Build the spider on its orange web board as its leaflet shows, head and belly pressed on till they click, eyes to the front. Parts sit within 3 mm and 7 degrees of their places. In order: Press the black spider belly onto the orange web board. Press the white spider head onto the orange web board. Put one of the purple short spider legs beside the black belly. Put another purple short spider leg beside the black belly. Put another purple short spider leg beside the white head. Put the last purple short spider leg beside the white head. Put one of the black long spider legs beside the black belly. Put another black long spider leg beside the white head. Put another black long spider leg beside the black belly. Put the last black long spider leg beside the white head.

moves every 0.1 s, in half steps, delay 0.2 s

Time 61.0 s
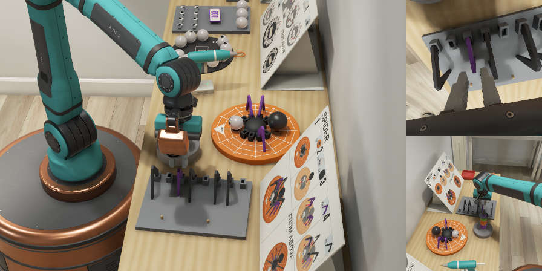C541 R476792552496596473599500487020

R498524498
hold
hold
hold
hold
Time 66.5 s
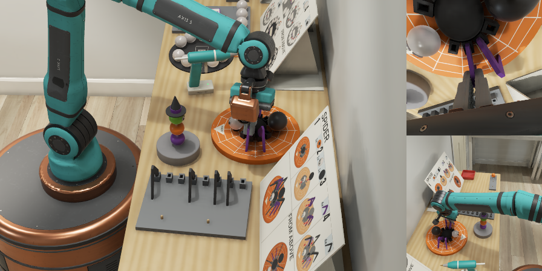C541 R522797590491596474595500469006

R498498501500500500500
R499494503
R499486503501500502500
R498472501499500503500
R497456497497498503500
R492442482491494503500
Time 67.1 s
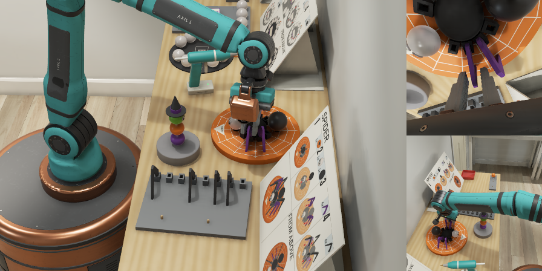C541 R522796590492596474595500469020

R486430458483490506500
R478428431475486506500
R469430405471484507500
R461444388469482507500
R454462377473482507500
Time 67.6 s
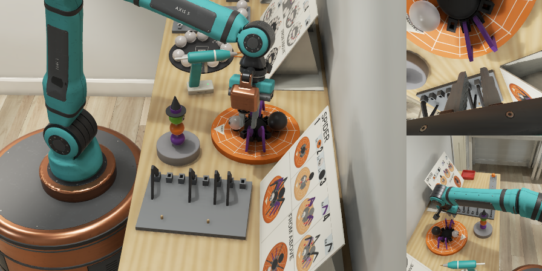C541 R520786584490593466596500473020

R453486373477486505500
R455508376480488504500
R460526389484492503500
R467536408488494502500
R476538433
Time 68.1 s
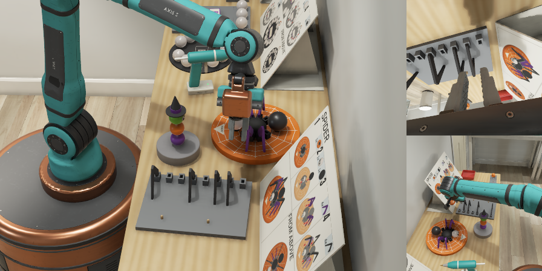C541 R512779561491586449599500484020

R484534458
R491524477
hold
hold
R498498502498500500500
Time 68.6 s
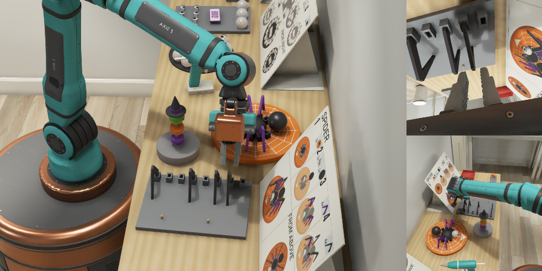C541 R508787547492583445599501486020

R498498502
hold
hold
R496504501
R495512497
